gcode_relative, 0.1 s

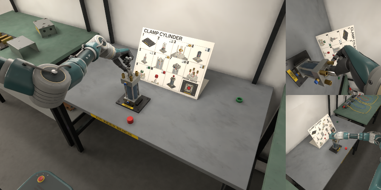R 636 -363 194, 16 -48 -86, 95 30 1, 3, tips 15 34 124, 15 60 126, 6 44 74, -10 40 66, -21 39 59. Base. Camera -12 -885 771, 61 42 -67, 52 -85 -6

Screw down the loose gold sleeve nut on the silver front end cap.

G91 G1 X0.3 Y-0.5 Z-0.4 A0.0 B0.0 C-2.7 S0.0
M100 (thumb) -0.1 -2.0 -0.9
M100 (index) -1.0 2.0 -0.8
